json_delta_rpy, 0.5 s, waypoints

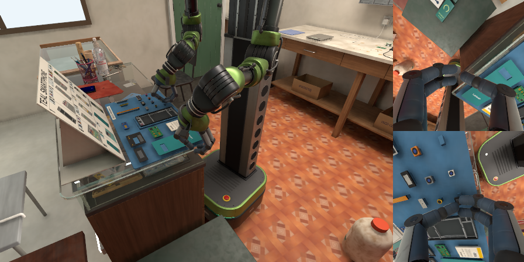R 371 -95 25, 14 -7 -99, -89 43 -15, 0, tips 0 -8 129, 12 9 131, -12 5 129. L 525 275 58, 0 0 -100, 40 -92 0, 4, tips 0 11 129, 12 -10 131, -12 -10 131. Base. Camera 862 657 501, -54 -60 -59, -73 69 -3

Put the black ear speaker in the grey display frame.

{"right": {"position": {"x": 102.8, "y": 31.3, "z": 13.1}, "thumb": {"thumb_x": 0.0, "thumb_y": 2.5, "thumb_z": -1.8}, "index": {"index_x": 0.0, "index_y": -4.1, "index_z": -2.2}, "middle": {"middle_x": 0.0, "middle_y": -0.4, "middle_z": 0.0}}, "left": {"position": {"x": 0.4, "y": 0.6, "z": -0.4}, "rotation": {"roll": 0.2, "pitch": 0.1, "yaw": 0.4}, "thumb": {"thumb_x": 0.0, "thumb_y": -0.2, "thumb_z": 0.2}, "index": {"index_x": 0.0, "index_y": -0.3, "index_z": 0.2}, "middle": {"middle_x": 0.0, "middle_y": -0.3, "middle_z": 0.2}}, "base": {"forward": -0.1, "left": 0.1, "turn_left": 0.0}}
